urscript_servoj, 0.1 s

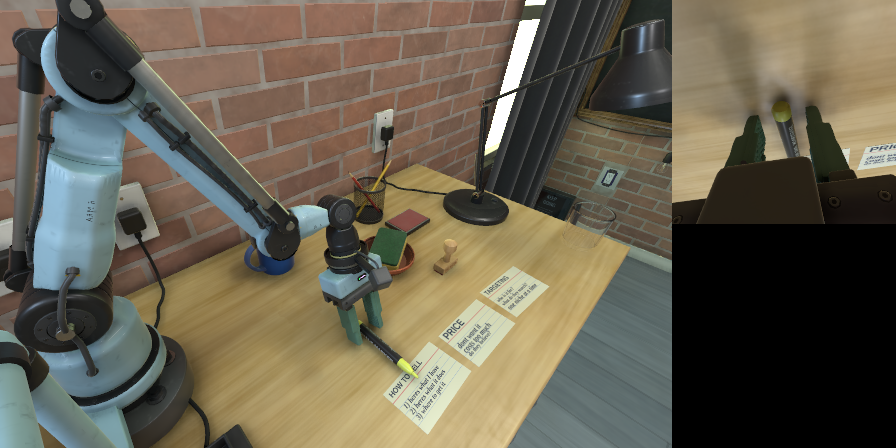R joints 12 26 150 -20 86 -101, 329 -140 918, 1 -34 -94, 100 0 1, 40. Camera 58 -374 1384, 54 61 -58, 75 -66 0
servoj([0.2022, 0.4507, 2.6134, -0.3404, 1.4962, -1.7630])
rq_move(146)

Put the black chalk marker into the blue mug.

rq_move(255)
